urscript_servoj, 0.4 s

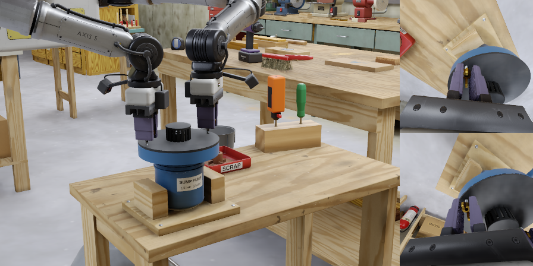R joints 89 3 -110 78 94 -71 -149, 530 58 199, 0 0 -100, -68 73 0, 14. L joints 85 42 -103 99 83 -74 101, 528 214 200, 1 0 -100, 68 -73 1, 14. Torso joints 396. Base. Camera 1582 -454 526, -82 50 -27, 53 85 -2
servoj([1.5612, 0.0606, -1.9192, 1.3586, 1.6415, -1.2310, -2.6087]) # right
rq_move(218) # right
servoj([1.4902, 0.7391, -1.8014, 1.7352, 1.4551, -1.2962, 1.7666]) # left
rq_move(218) # left
set_torso([0.396])
set_base([0.000, 0.000, 0.0000])

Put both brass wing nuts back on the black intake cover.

servoj([1.5511, 0.0588, -1.9229, 1.3543, 1.6334, -1.2243, -2.6083]) # right
rq_move(255) # right
servoj([1.4789, 0.7371, -1.8034, 1.7301, 1.4462, -1.2875, 1.7661]) # left
rq_move(254) # left
